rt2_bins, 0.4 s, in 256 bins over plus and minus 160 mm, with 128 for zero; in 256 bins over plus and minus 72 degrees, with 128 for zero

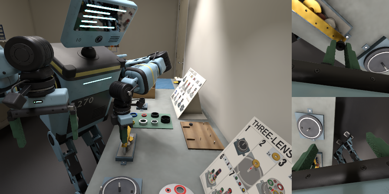R 420 -368 269, 0 0 -100, -60 -80 0, 110. L 396 -80 106, 0 0 -100, 87 -49 0, 20. Base. Camera 836 -527 514, -56 76 -34, 81 59 1

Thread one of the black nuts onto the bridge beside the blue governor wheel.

0 128 128 128 128 128 128 0 129 128 123 128 128 131 255 128 128 128
